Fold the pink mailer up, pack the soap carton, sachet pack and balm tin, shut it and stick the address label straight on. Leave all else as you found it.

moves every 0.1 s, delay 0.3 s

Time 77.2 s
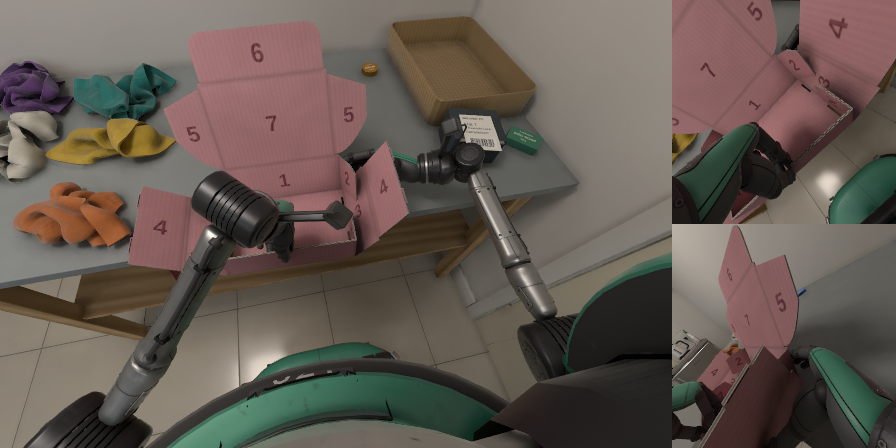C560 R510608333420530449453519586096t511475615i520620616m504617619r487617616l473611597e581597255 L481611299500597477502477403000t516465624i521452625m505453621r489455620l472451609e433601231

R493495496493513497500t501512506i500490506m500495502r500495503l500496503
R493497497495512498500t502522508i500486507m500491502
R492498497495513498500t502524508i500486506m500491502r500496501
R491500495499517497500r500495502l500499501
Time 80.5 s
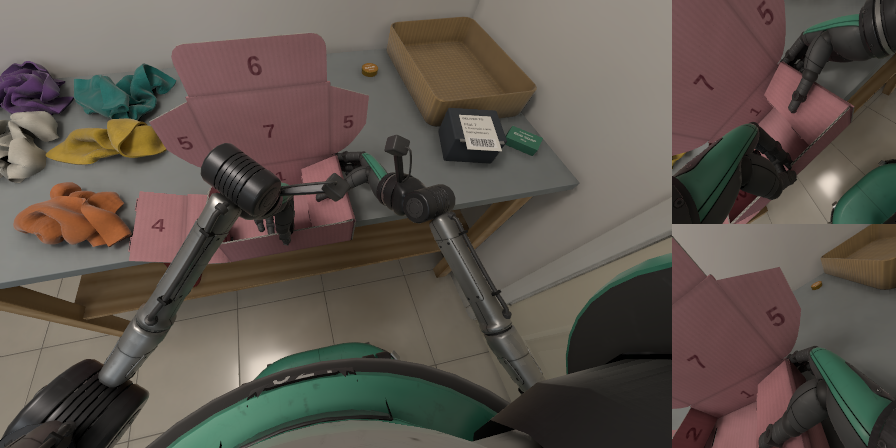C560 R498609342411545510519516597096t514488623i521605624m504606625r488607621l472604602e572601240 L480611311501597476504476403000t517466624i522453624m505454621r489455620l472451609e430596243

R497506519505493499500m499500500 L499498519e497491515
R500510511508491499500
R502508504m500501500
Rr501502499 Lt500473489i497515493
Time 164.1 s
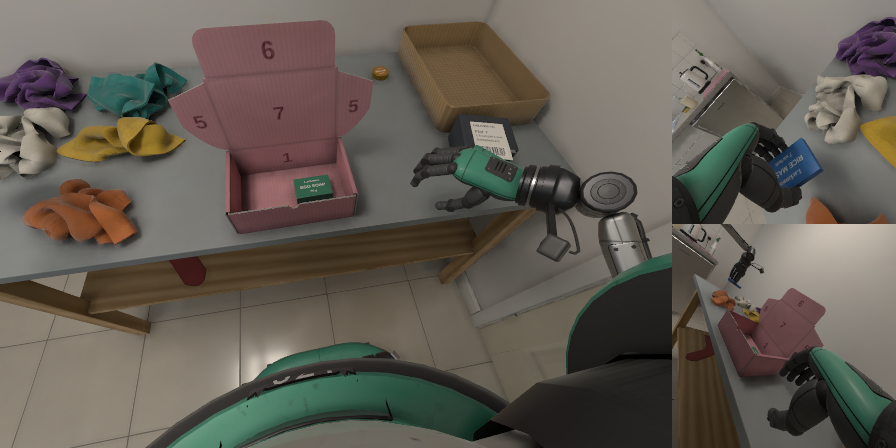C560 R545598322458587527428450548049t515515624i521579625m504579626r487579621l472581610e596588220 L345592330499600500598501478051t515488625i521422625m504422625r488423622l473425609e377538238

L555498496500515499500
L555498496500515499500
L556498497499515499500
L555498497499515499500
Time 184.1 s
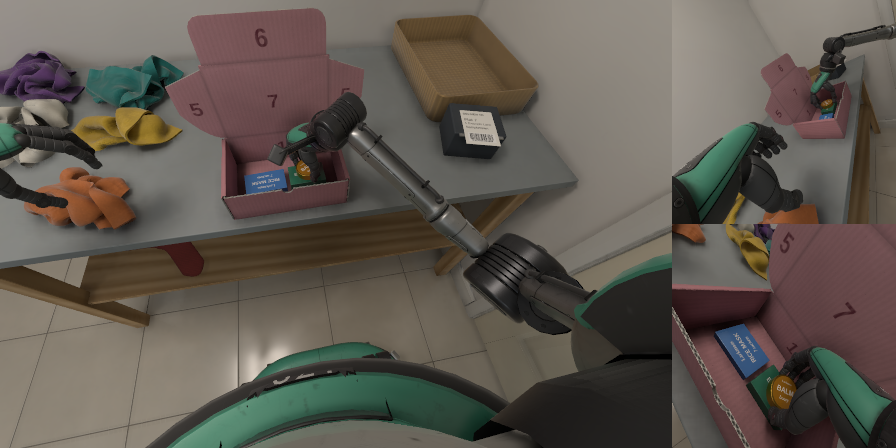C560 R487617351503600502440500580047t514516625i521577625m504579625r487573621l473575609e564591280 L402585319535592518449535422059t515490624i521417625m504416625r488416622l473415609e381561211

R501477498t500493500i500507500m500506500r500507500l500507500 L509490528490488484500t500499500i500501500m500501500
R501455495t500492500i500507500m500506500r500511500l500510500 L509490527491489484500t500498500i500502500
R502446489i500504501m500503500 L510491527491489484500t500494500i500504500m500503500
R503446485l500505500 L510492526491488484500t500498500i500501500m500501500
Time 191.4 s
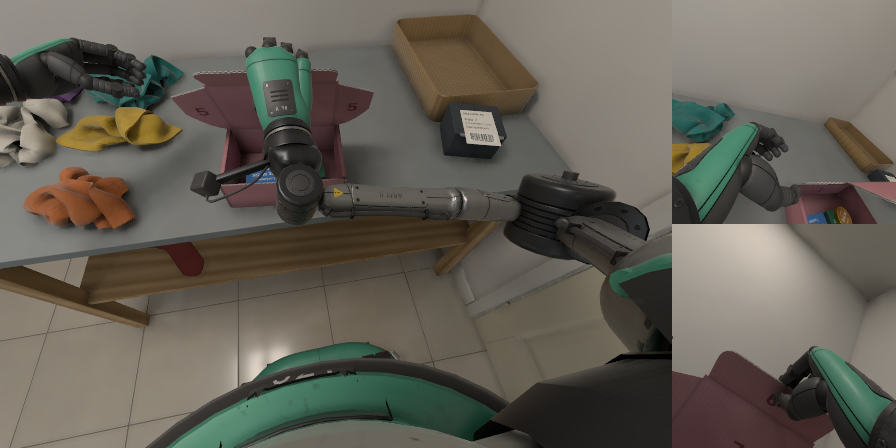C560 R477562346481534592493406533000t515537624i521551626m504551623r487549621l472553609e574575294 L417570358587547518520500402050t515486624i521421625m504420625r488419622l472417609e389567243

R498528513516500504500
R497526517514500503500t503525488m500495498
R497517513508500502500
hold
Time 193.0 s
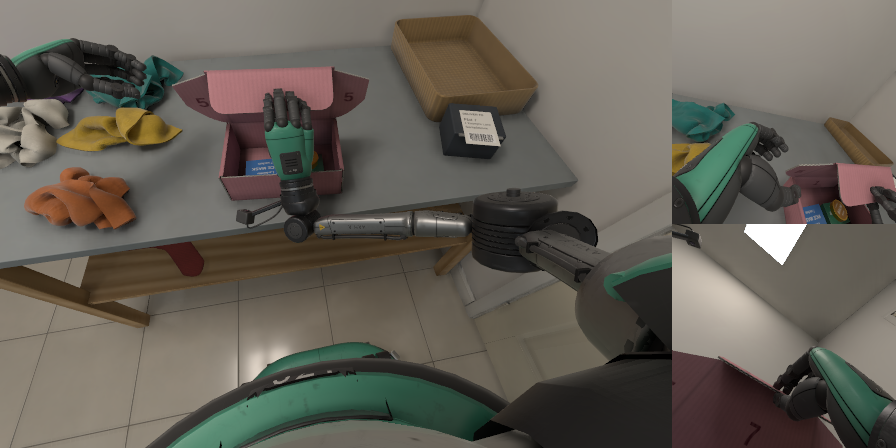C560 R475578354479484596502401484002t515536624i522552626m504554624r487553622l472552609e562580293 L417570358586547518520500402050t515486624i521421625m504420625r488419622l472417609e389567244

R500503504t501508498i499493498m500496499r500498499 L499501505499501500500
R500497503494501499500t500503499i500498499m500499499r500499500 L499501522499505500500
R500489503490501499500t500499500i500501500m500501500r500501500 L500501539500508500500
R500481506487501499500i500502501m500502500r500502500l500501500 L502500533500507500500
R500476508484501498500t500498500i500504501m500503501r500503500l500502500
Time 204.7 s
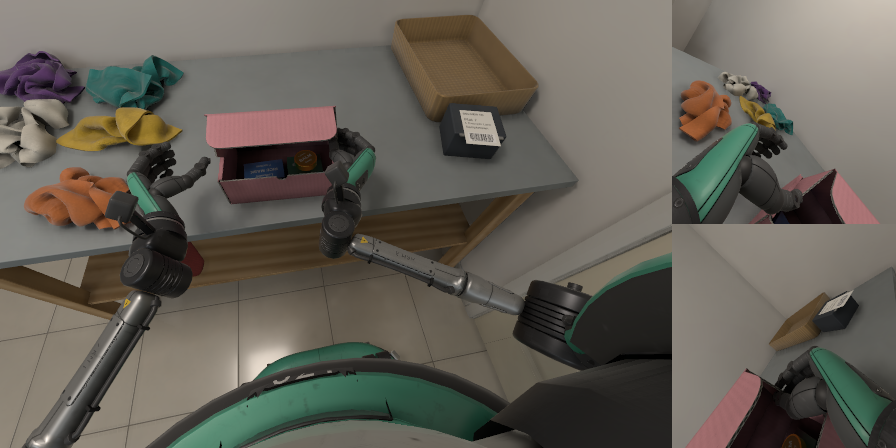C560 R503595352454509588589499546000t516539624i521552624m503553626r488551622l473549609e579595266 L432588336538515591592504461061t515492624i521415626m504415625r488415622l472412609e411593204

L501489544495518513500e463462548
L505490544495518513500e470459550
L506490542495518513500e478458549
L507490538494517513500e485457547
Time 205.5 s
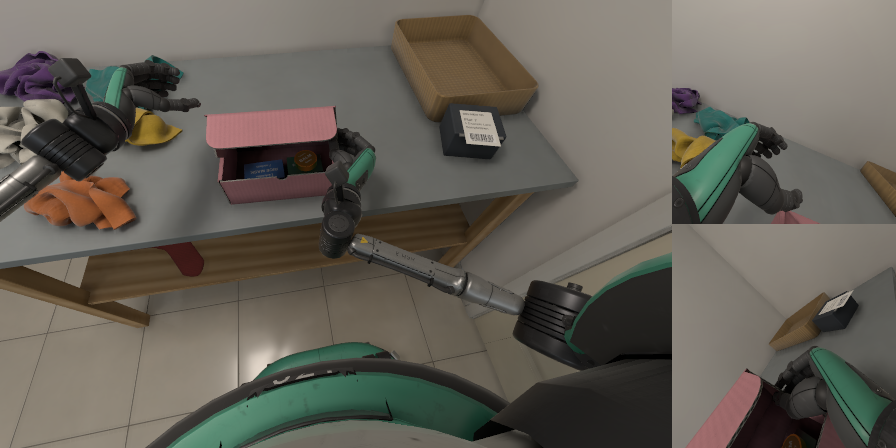C560 R504595352454509588589499546000t516539624i521551624m503553626r488551622l473550609e579595265 L433577368568544558555522419061t515492624i521415626m504415625r488415622l472412609e385560241

L522471494494510520500e498463514
Ri498487494l493501500 L523470491494509520500
L524469489495509520500
L525470489495509521500
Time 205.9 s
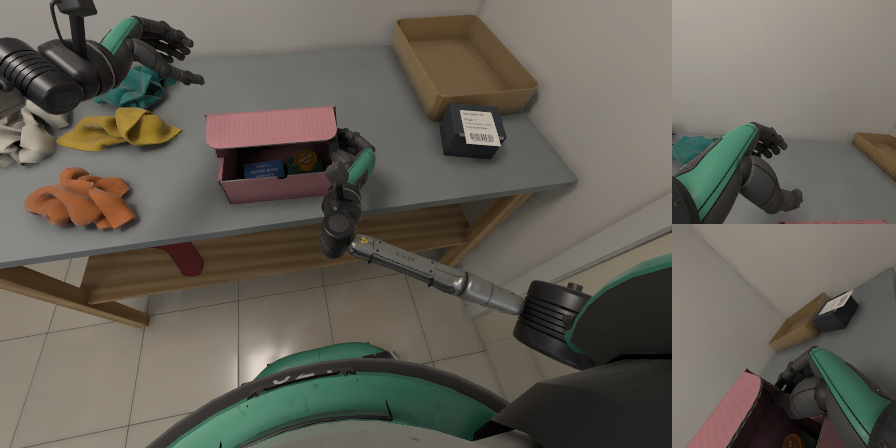C560 R503595352454509588589499546000t516539624i521551624m503552626r488551622l474550609e579595265 L440567370561566544534528410061t515492624i521415626m504415625r488415622l472412609e382542250

L526473488494508521500
L528476486494507520500
L532488483494504520500
Rm502489494l493500500 L537503480493501519500e518483523
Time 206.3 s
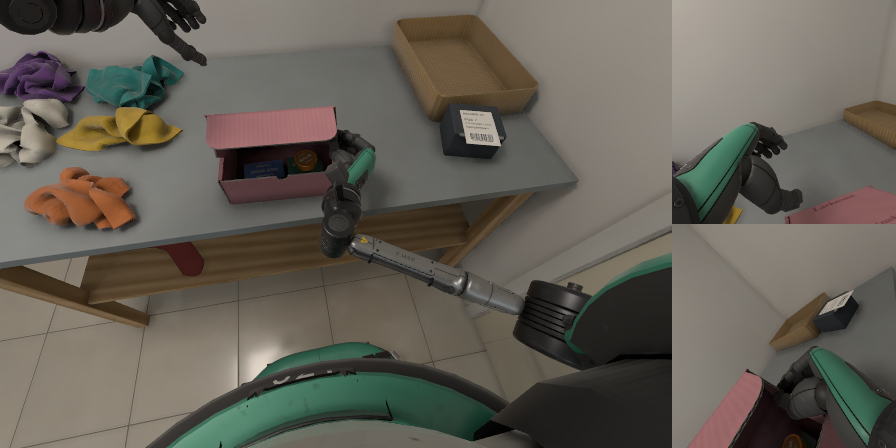C560 R503595352454509588589499546000t515539624i517551624m503553626r488551622l472551609e579595266 L450555364542585531513528405061t515492624i521415626m504415625r488415622l472412609e385531256

L539517478493497517500e522485525
L538526477493494514500
L537530477493493513500
L535531478494493512500
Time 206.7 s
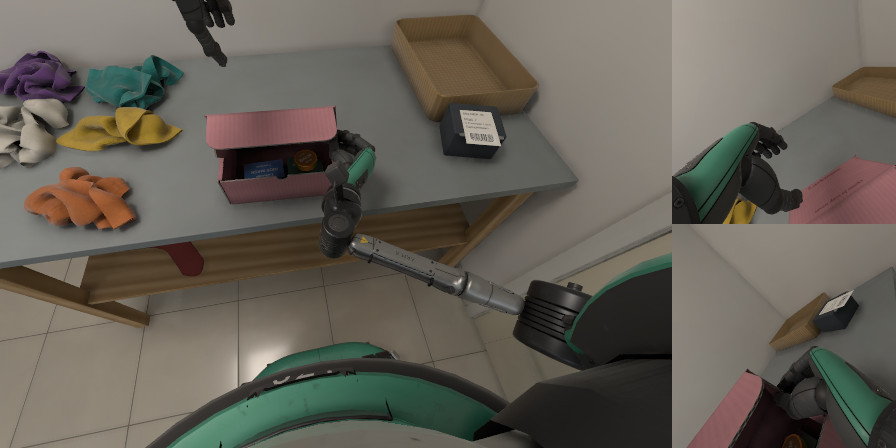C560 R503595352454509588589499546000t515539624i517551624m503552626r488551622l472551609e579595266 L465555355516596521504521402061t515492624i521415626m504415625r488415622l472412609e392524266

Ri503486494l492499500 L523527487496496508500
L509524498497498503500
Ri500488494 L500522503
Rt499527489i495492496r500497499 L498521503499500499500e499506500
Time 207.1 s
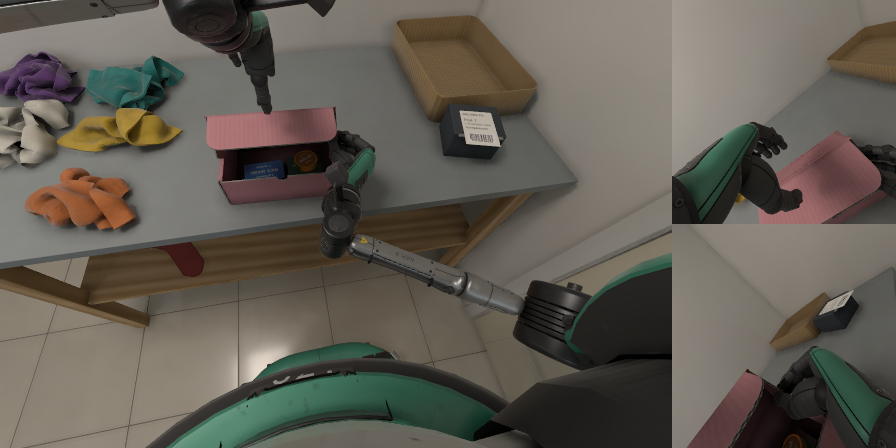C560 R503595352454509588589499546000t515538624i520551624m503552626r488551622l472551609e578595266 L477568346499599514510514402061t515492624i521415626m504415625r488415622l472412609e403524276

L499513502
Ri498489495m502490495 L500504502
hold
hold
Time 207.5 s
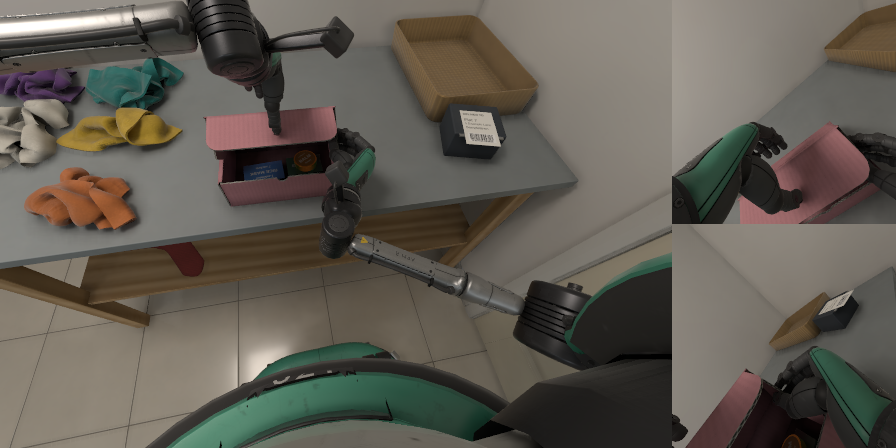C560 R503595352454510588589499546000t516539625i522552624m503552626r488551622l472552609e579595265 L478576347499599512511512401061t515492624i521415626m504415625r488415622l472412609e405527277

hold
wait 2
L500501501t501499500
hold
hold
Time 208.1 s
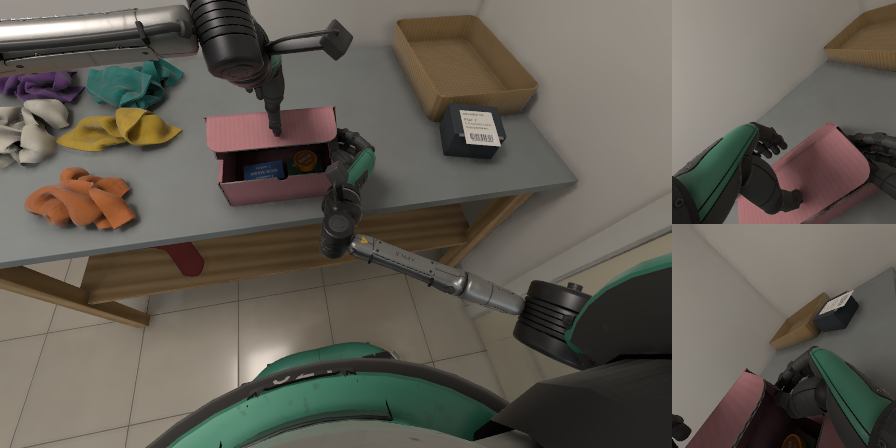C560 R503595352454510588588499547000t516539625i521552624m505552626r487551622l472552609e579595265 L478576347499599512511512401062t515492624i521415626m504415625r488415622l472412609e405527277

Lt501498501
L500500501
R500500500500500500500t500525489i499488494m500491495r501496498l493497500
hold
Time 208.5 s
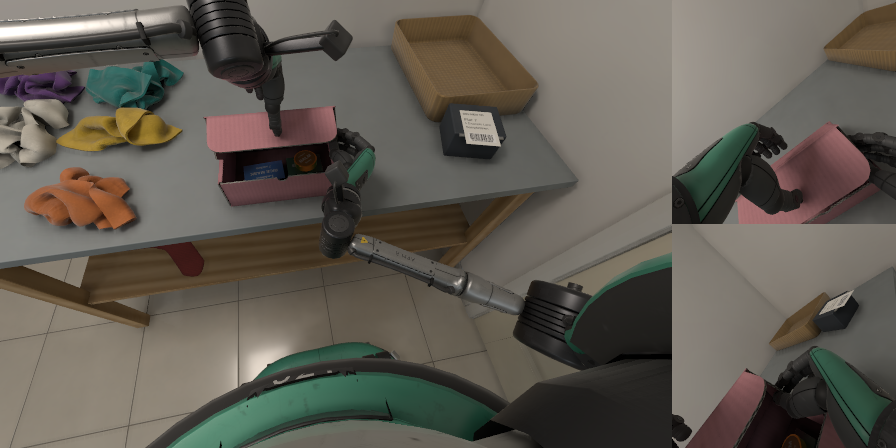C560 R503595352454510588588499547000t516539625i521552624m505552626r487551622l472552609e579595266 L478576347499599512511512401061t515492624i521415626m504415625r488415622l472412609e405527277

Lt500499500
hold
R500500500500500500500
hold
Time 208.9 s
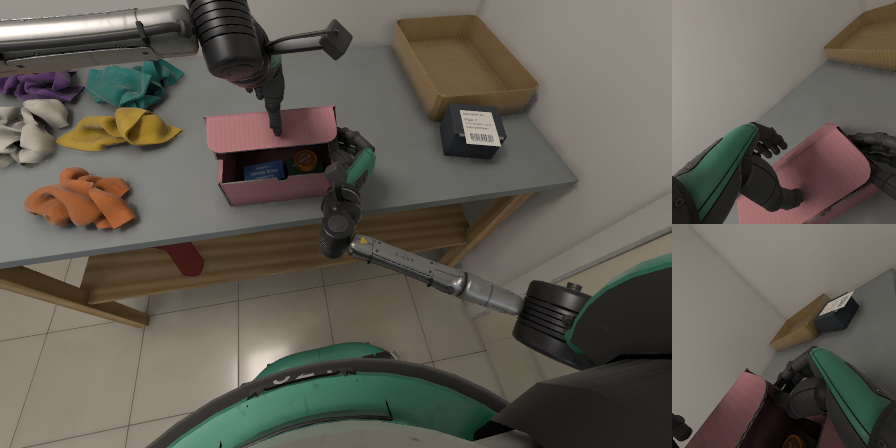C560 R503595352454509588589499546000t516539625i523551624m504552626r488551621l472551610e579595265 L478576347499599512511512401061t515491625i521415626m504415625r488415622l472412609e405527277

Ri497489495l495497499 Lt500499499
hold
Lt499500499
R500501500t500514495i500493498m500495498r500498499l499498500 L500501500t499501500
R500503500498499501500t500501500i501499500m500499500r500499500l500500501 L499503498500498500500
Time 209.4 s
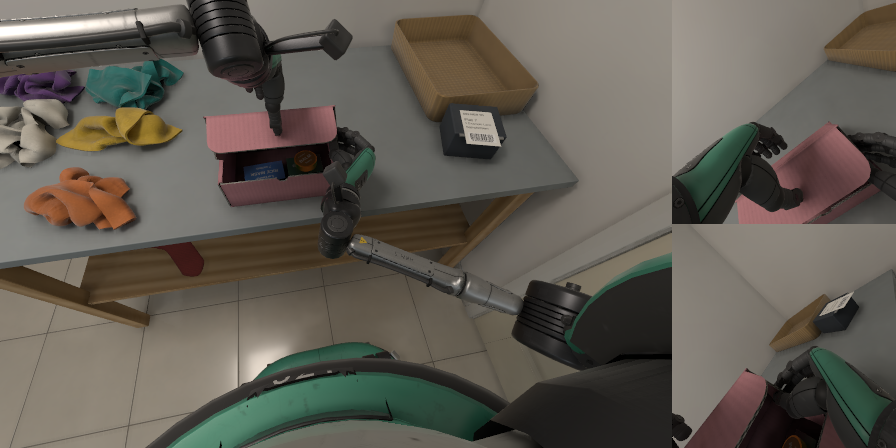C560 R503595352455510589589498546000t516539625i521552624m504552626r488551621l472551610e579595265 L478576347499599512511512401060t516490625i521415626m504415625r488415622l472412609e405527277

R499504500498498502500t500499500i501501500m500501500r500501500l500501500 L498506497501496500500
Rt500499500i501502500m500502500r500502500l498504501 L499507497501496501500
R500502501t500499499i501502499m500502499r500503500l497504500 L499505498501497501500t500501500
Rt500498500i501503500m500503500r500503500l498502500
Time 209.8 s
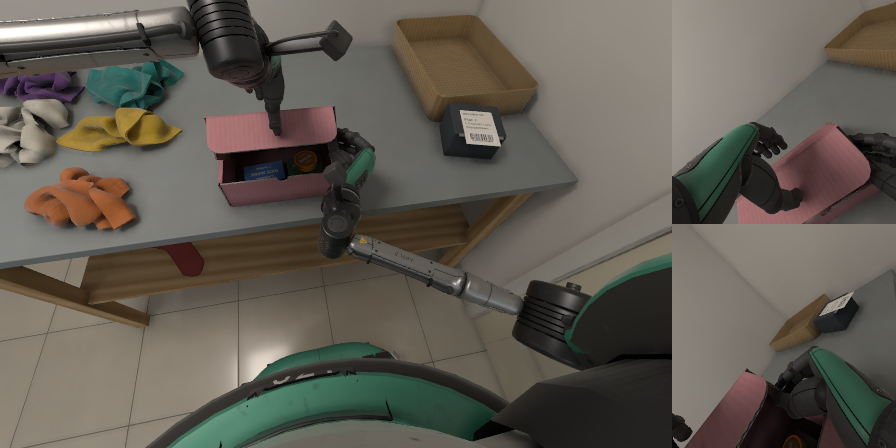C560 R503595352454510588589499546000t516537625i521552624m504553626r488551622l473551610e579595265 L477577346499599512513512402060t515491624i521415626m504415625r488415622l472412609e405527277

R501501501t499493499i500509500m500510499r500511500l497513500
R502501501t499490500i499512502m500512500l497522499
Rt499493500i499509501r500509500l499516499
R502499500i499505501r500506500l501507499e500502496
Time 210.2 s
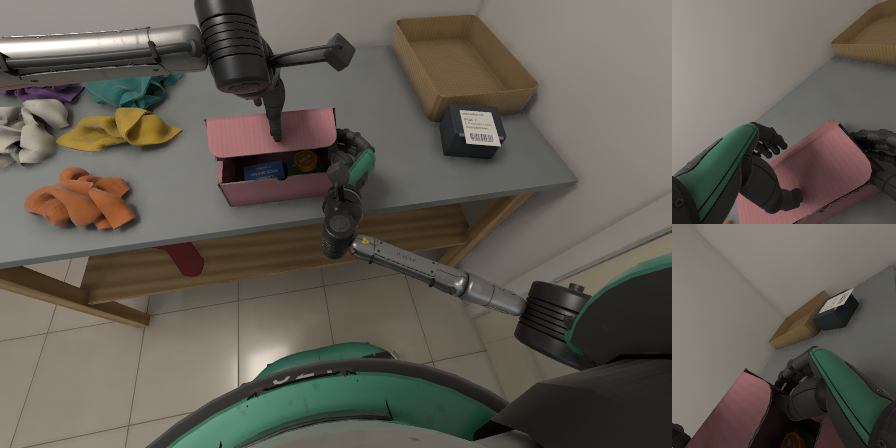C560 R503596352453510588588500547005t516535625i522555624m504556626r488555622l474554610e579594265 L477579346497599514517514402061t515491624i521415626m504415625r488415622l472412609e405528277

R502499490l501498500e501505486
R504500470e507505476
R509498461
R514497467
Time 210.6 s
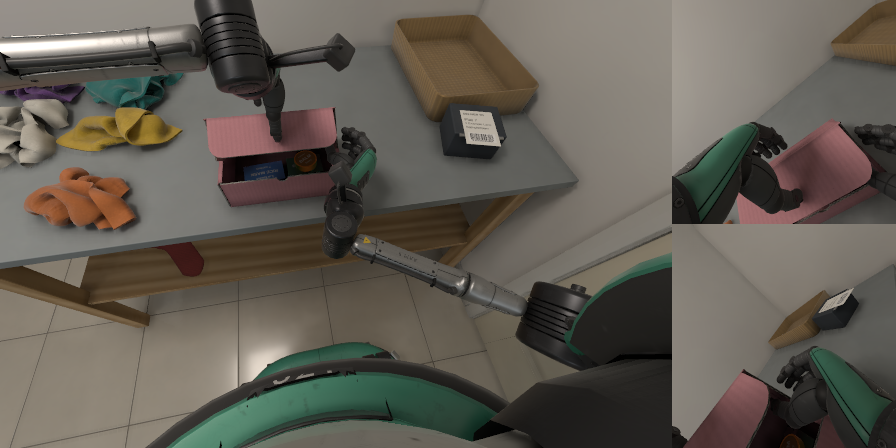C560 R504596352453510588588500547024t515527625i521566625m504567626r488566622l472572609e580595262 L477579346497599513517514402061t515491624i521415626m504415625r488415622l472412609e405528277

R519495484496497496500
R523493503486489489500e541476505 Lt499501501
R524490515480483482500e549463517
R522489518481480478500e547455522
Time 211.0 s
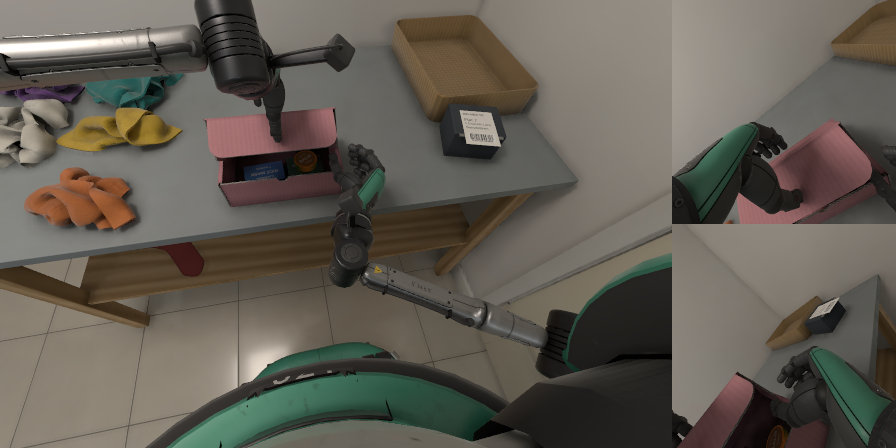C560 R509595338452511587588500548025t515527625i521566625m504567626r488567622l472569609e588594254 L477579346497599514516514402061t515492624i521415626m504415625r488415622l472412609e405528277

R519491521484479478500e539452524 Lt499500500
R515494527485479480500
R511497533485481484500
R507500537485483489500 Lt500500499
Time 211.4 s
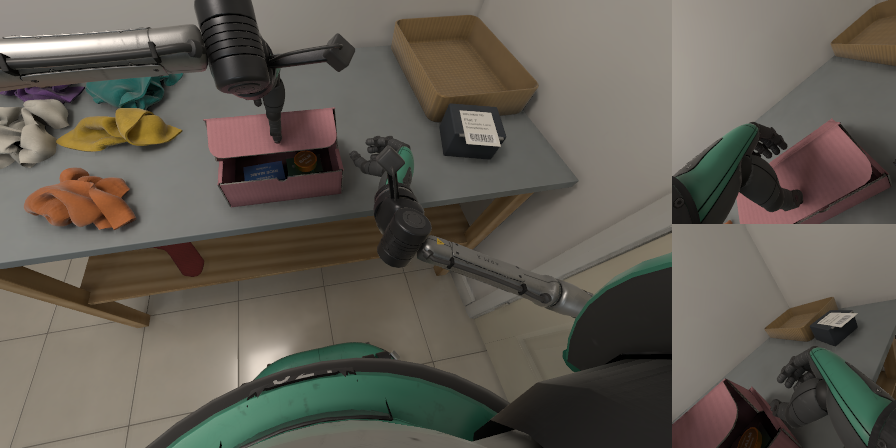C560 R518593343441547566572493569025t515527625i521566625m504567626r488567622l472569609e607576263 L477579346497599513516514402062t514492625i521415626m504415625r488415622l472412609e405528277

R504502540486484496500 Lt500499499
R501504542486486502500
R496505543487487507500
R490507544489488512500
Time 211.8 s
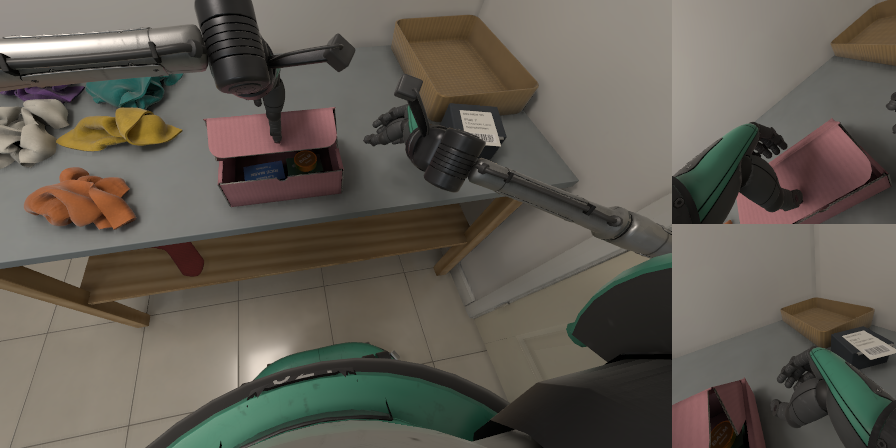C560 R522593357439570536548497588025t515527625i521566625m504567626r488567622l472569609e611564272 L477579346497599513516514402062t514492625i521415626m504415625r488415622l472412609e405528277

R486509545491490515500 Lt501499500
R483511545493492517500
R478513543496494517500
R471515539498496516500
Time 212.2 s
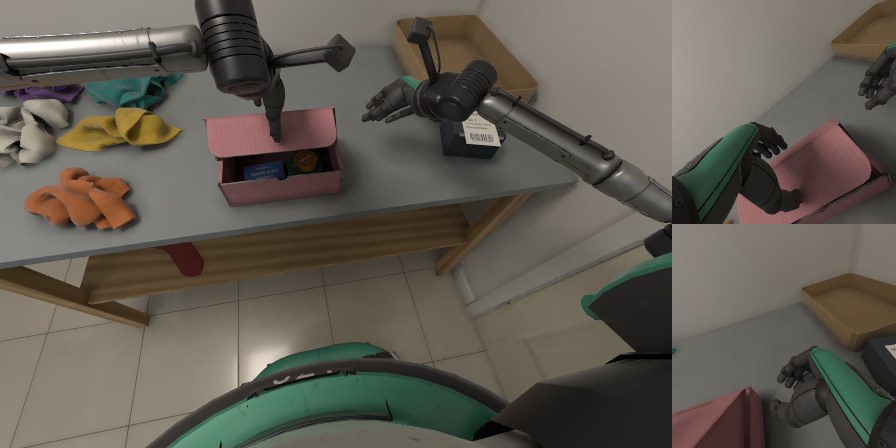C560 R519595375425566511529518594025t515527625i521566625m504567626r488567622l472569609e602565283 L477579346497599514516514402061t514492624i521415626m504415625r488415622l472412609e405528277

R463516529501495513500
R453517513503492510500 Lt501499501
R445518499505490508500
R442517492508489505500
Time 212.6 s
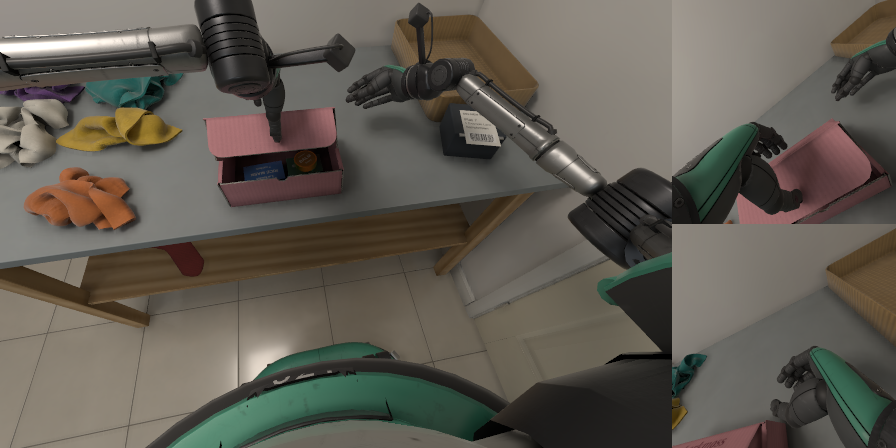C560 R509598392411546500514527595025t515527625i521566625m504567626r488567622l472569609e584570293 L477579346497599513516514402061t515492624i521415626m504415625r488415622l472412609e405528277

R447514489512487498500e463504506
R455510488519482486500
R465508487519483482500
R475508486510491490500
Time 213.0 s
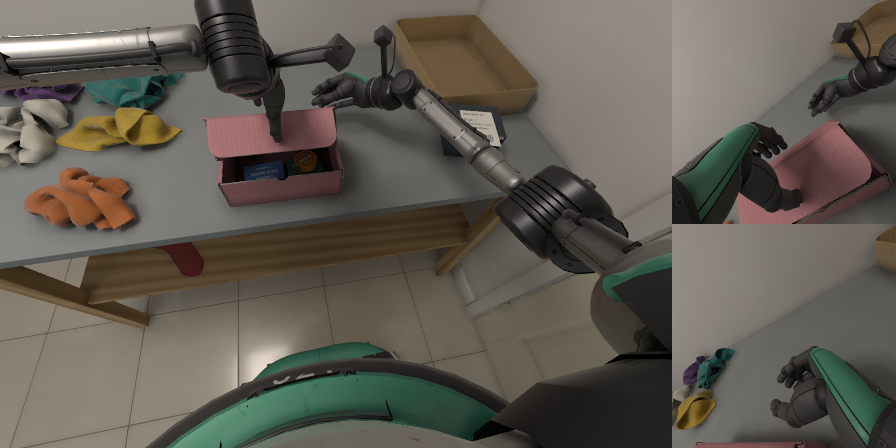C560 R486604392408538490496518598025t515527625i521566625m504567626r488567622l472569609e565574297 L477579346497599513516514402061t515491625i521415626m504415625r488415622l472412609e405528277

R485507488503498497500
R494504493 Lt500499499
R499500498500500500500
hold
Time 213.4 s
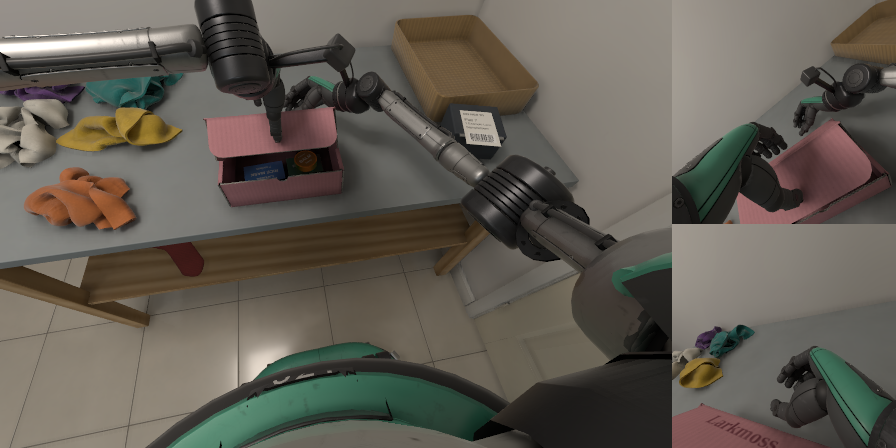C560 R473608386419556483480500598025t515527625i521566625m504567626r488567622l472569609e560574298 L477579346497599513516514402061t515491625i521415626m504415625r488415622l472412609e405528277

R500500500
hold
L500503500502500500500
R501500499 L500509501506500501500
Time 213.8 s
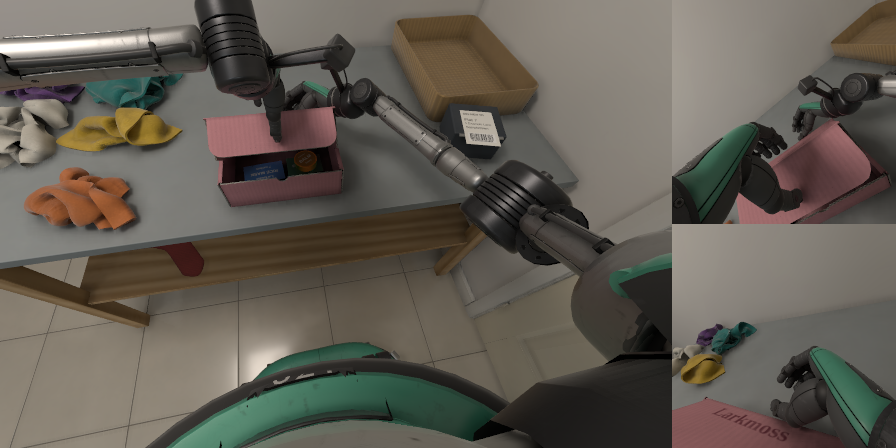C560 R472609385419556483480500598025t515527625i521566625m504567626r488567622l472569609e560574298 L477579346497599513516514402061t515491624i521415626m504415625r488415622l472412609e405528277

R501500498 L499514502509500501500
L499515503511499502500
R500500498 L499515503512499502500t500500501
L499515504512500502500
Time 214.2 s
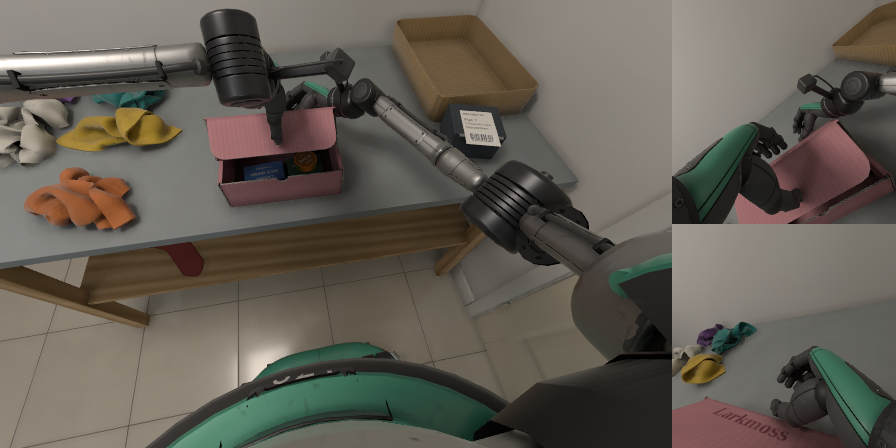C560 R473609385419556483480500598024t515528625i521566625m504567626r488567622l472569609e561574298 L477582346497598521516521404061t515491624i521415626m504415625r488415622l472412609e405530277

Rt500497500 L499516504510500502500
L499517502507500501500e503508501
Rt500496500 L499514501505500501500t501497500
Rt500495500 L499508501
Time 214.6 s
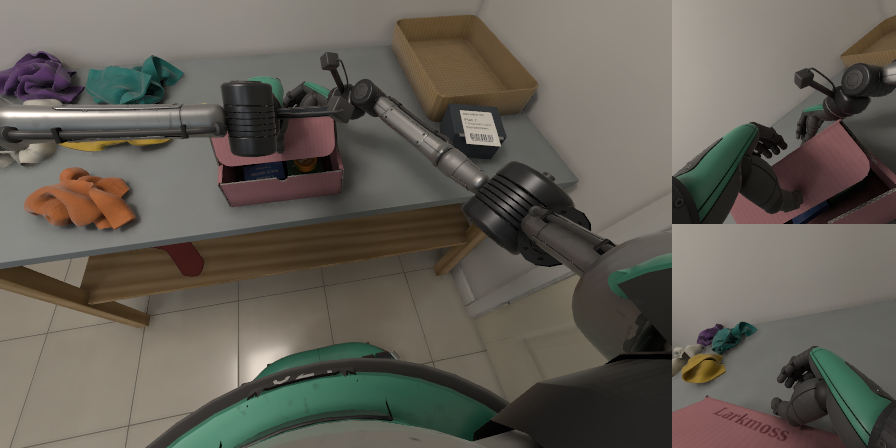C560 R473609385419556483480500598022t515529624i521566625m504567626r488567622l472569609e561574298 L476588348494593536516536408063t515493625i521415626m504415625r488415622l472412609e405535277

Lt501496500
Rt499494501 L499501502
Rt499493501 Lt501496500
hold
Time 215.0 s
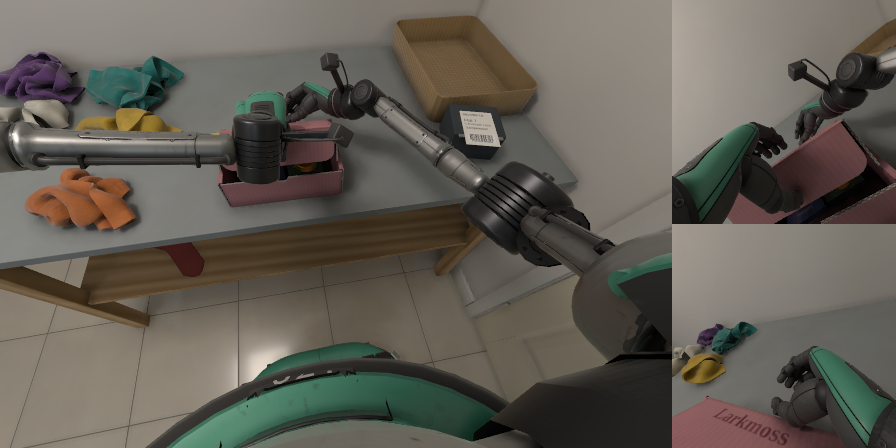C560 R473609385419556483480500598022t516530624i521566625m504567626r488567622l472569609e561574298 L476591349493592539515540410063t515493624i521415626m504415625r488415622l472412609e406536277

Rt499493501 Lt500496500
Lt500495500
Rt499493501 L499506500500500500500
Rt499493501 L500513499498500500500
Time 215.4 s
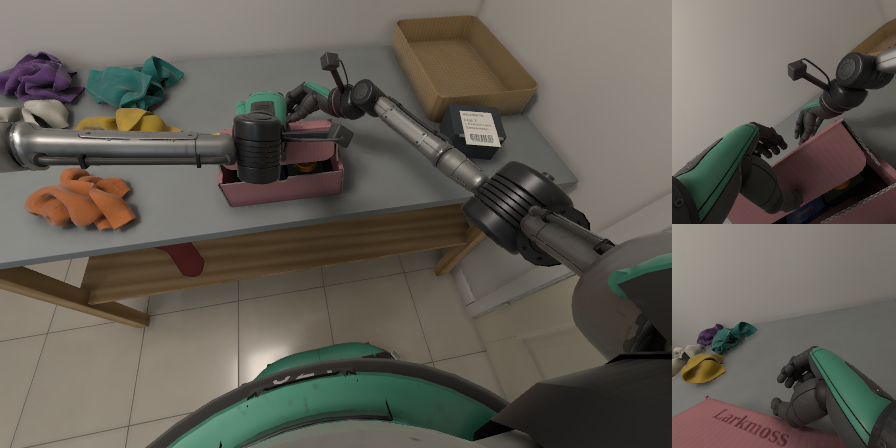C560 R473609385419556483480500598023t515529624i521566625m504567626r488567622l472569609e561574298 L476591349493592539515540410062t515492624i521415626m504415625r488415622l472412609e406536277

L500517497496499499500t501496501
L500517496495499499500
L499514496491500498500
Rt499494500 L499511496485500498500t501493500r500503500l500503500e500495501
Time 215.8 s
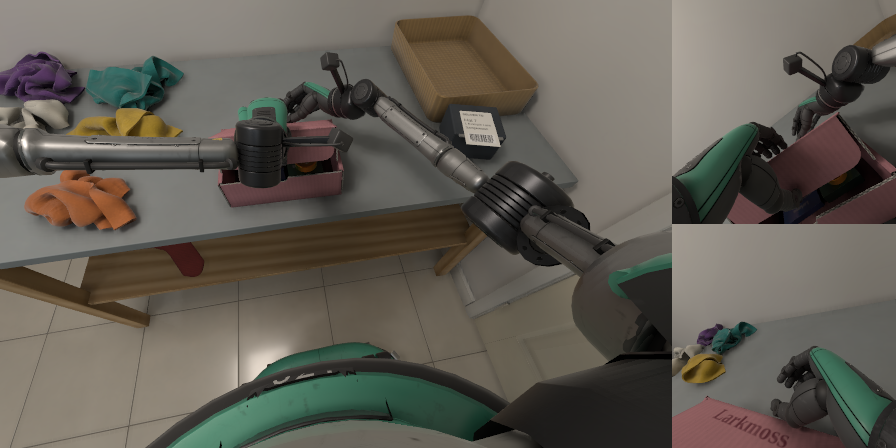C560 R473609385419556483480500598024t515527625i521566625m504567626r488567622l472569609e561574298 L477596348494593537516537409062t515491624i521414626m504415625r488415622l472412609e406538277

L498508497481500497500t500491500i500502500r500504500l500504500
L498507498480500497500
L498509499480499497500i500503500
L499511500480499496500t500491499m500504500
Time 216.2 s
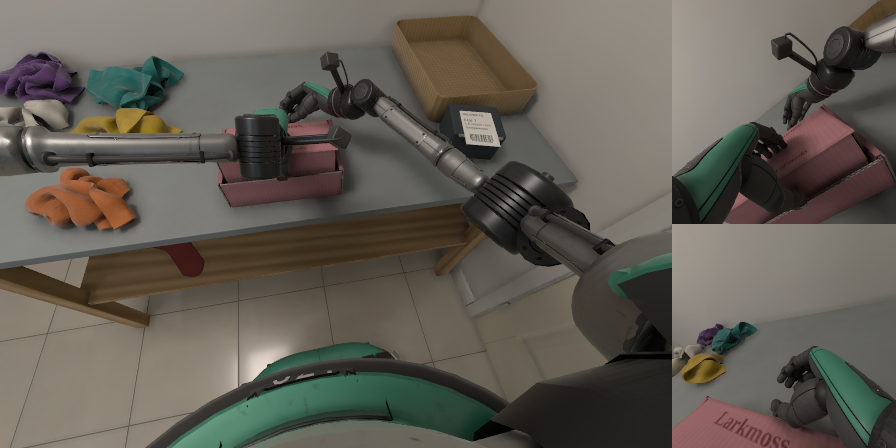C560 R473609385419556483480500598024t515527624i521566625m504567626r488567622l472569609e561574298 L477600345497598519516520403065t515493625i521414626m504412625r488417622l472415609e406537278

L499509499486500497500t500490499i500504500
Rt500496501 L499504499493500499500m500503500r500496500l500499500
Lt500507500i500501500m500500501l500497500
Rt500499500
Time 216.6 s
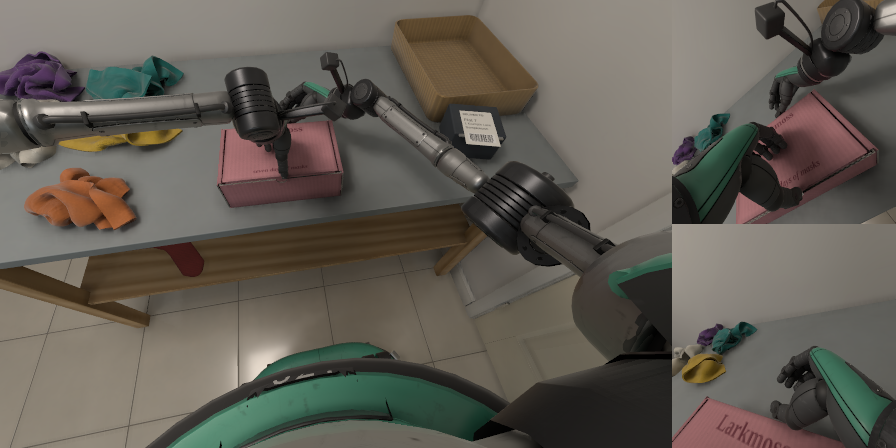C560 R473609385419556483480500598028t515523624i521566625m504567626r488567622l472569609e561574298 L477603344501600495517495402054t515485624i521414626m504416625r488418622l472416609e408538279

Rt500501500 Ll500498500
Rt500501500 Lm500499500
R500499500i500502500m500501500r500502500l500501500 Lt500498500m500501500r500501500l500502500
R510491508t500496500i500506500m500505500r500505500l500505500 L498486500499501500500t500492500i500507500m500507500r500507500l500508500e497490499
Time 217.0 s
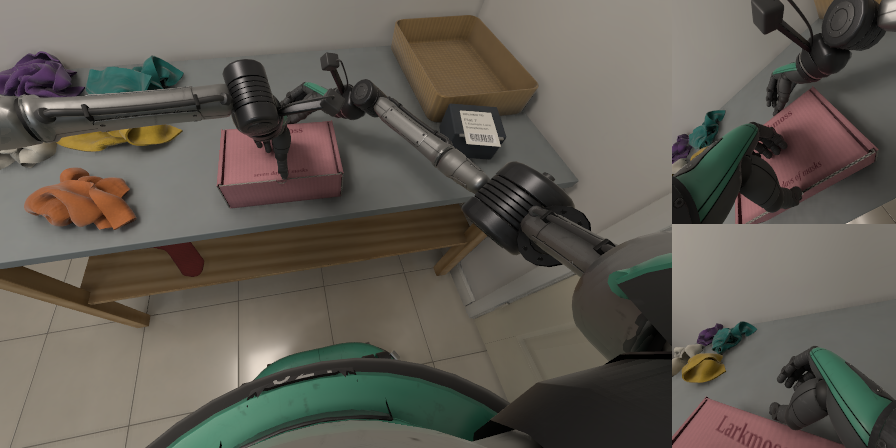C560 R473609385419556483480500598028t515523625i521566625m504567626r488567622l472569609e561574298 L477603344501600493517493402060t515490624i521414625m504416625r488415622l472413609e408537279

R525479518t500497500 L496465500499504500500t500488500i500512500m500512500r500512500l500513500e491481496
R533467519t500499500 L490456500499510499500t500489500i500512500m500512500r500512500l500513500e485479491
R534460512i500501500 L483463500498517499500t500490500i500512500m500512500r500512500l500513500
R536460503504503497500 L478470500497521499500t500491500i500513500m500512500r500512500l500507500
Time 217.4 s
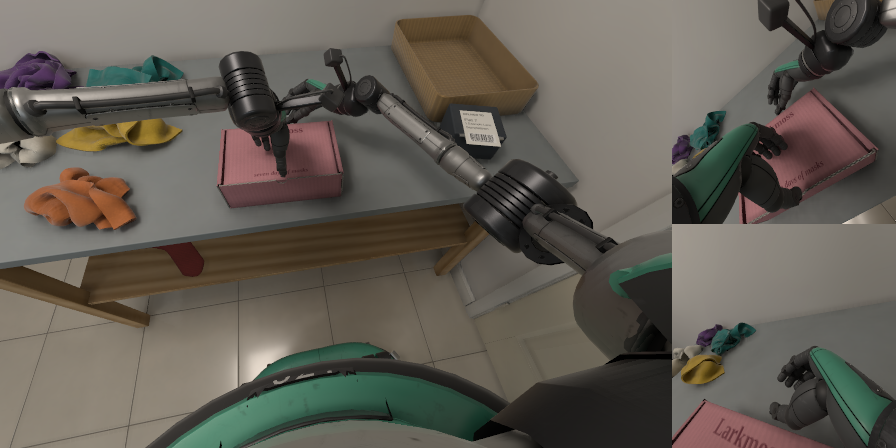C560 R478605388419556483480500598035t515521625i521571626m504571626r487571622l473573609e563572299 L476596344501600493514493401048t515484624i521420626m504422626r488421622l472421609e407533278

R540467493508506494500 L477475500497522499500t500490500i500506500m500506500r500506500l500505500
R543474485511508492500 L478479501497522499500t500497500i500506500m500505500r500505500l500504500
R545478480513509490500 L478484501497522499500t500496500l500503500
R545481477514510489500 L477490501497522499500t500497499i500504499m500502499
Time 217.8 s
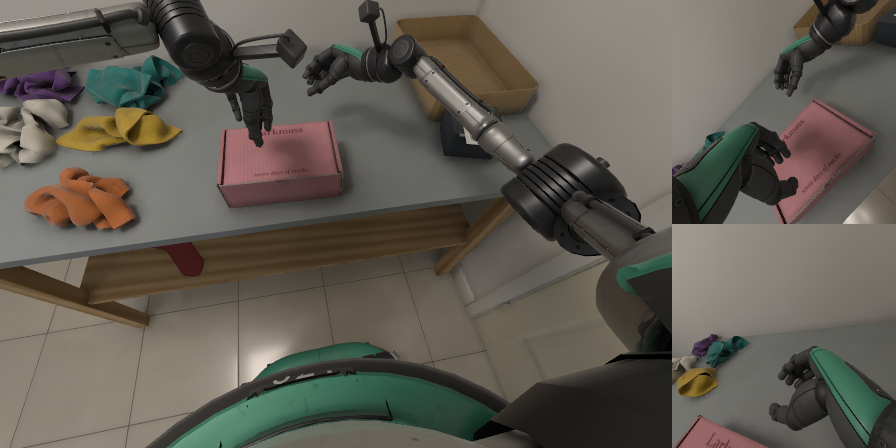C560 R494590390421561490484495599035t515522625i521572626m504572626r487572622l473574609e578568298 L468582344500599489486489402022t515473625i521435626m504436626r488435622l472433609e398528271

R544482476515510490500 L477496501497522499500t499500500i500501500m500501500
R544482477515510489500 L476504500497522499500t500499500
R544483477515510489500 L476510500497522499500
R545488477515510489500e535483464 L476516501498522499500e498508498
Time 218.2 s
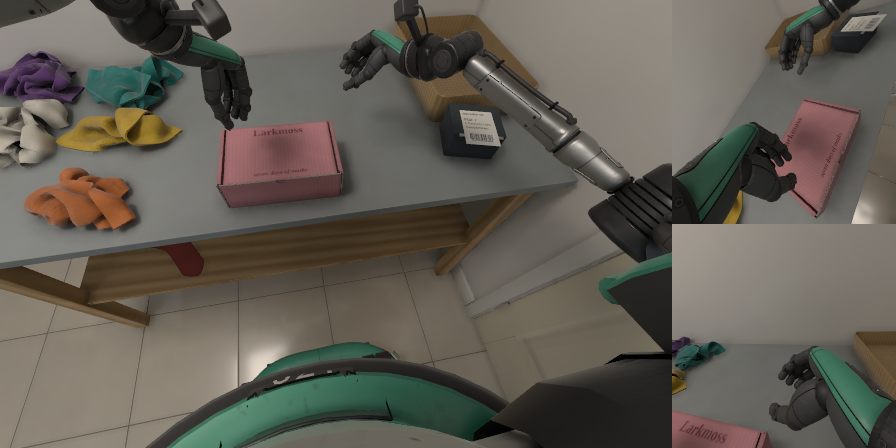C560 R514581382432571516497476597035t515522625i521572626m504572626r487572622l473574609e601564286 L458577344497599485455486412015t515469624i521439625m504438625r488437622l473435609e392529266

R545494477515511489500 L477520501498522499500t500499500
R543501479514511489500 L478520501498521500500
R539508481514510489500e520484467 L480520501498520500500
R537514482513509490500 L484516501498516499500
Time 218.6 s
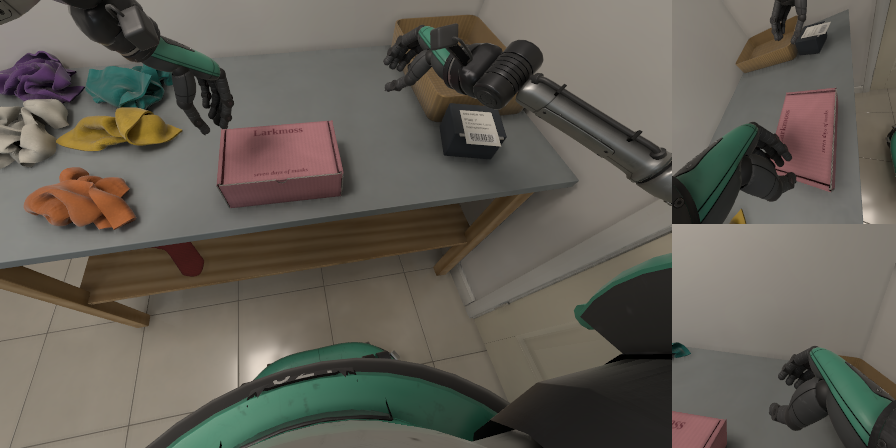C560 R534576373449575542506454589035t515522625i521572626m504572626r487572622l473574609e616558270 L447584345494598483429484432016t515469624i521438626m504438626r488437622l473435609e391533265

R536519482513509490500 L492508500499509500500
R537523482513510490500
R541526482514511490500 L500500500
R544528481514512489500e485542447
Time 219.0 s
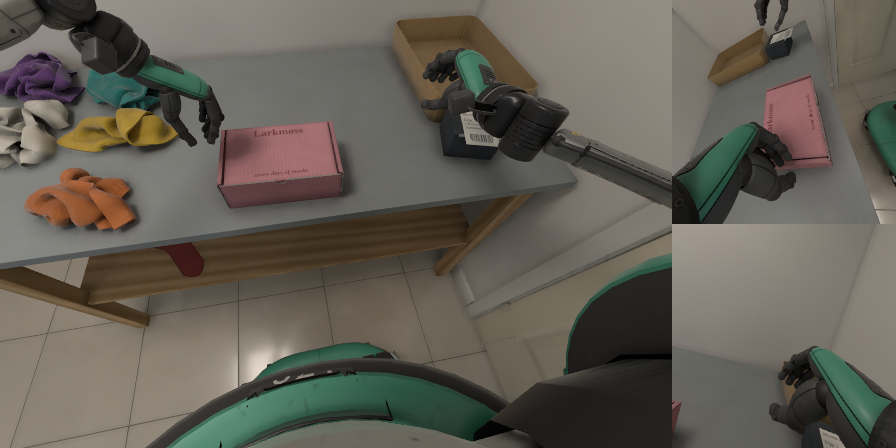C560 R550581366467570563509436576035t515522625i521572626m504572626r487572622l473574609e623554256 L441590345491598482415483450015t515468624i521438626m504438626r488437622l473435609e393537266

R545530480515512488500e477541446
R545531480515512488500e473536450 L500499500
R544532479514512488500e475526461
R541531481513511489500e485514477
